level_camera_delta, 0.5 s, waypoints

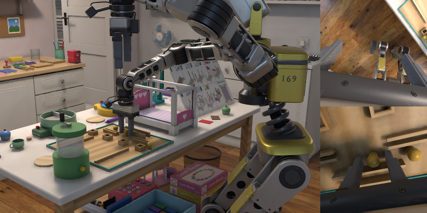R -140 553 1572, 0 100 0, -77 0 64, 42. L -102 180 1105, 0 100 0, 11 0 99, 110. Base. Camera 580, 0 27 96, 100 0 0

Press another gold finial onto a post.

R501501500500499500460 B500500500
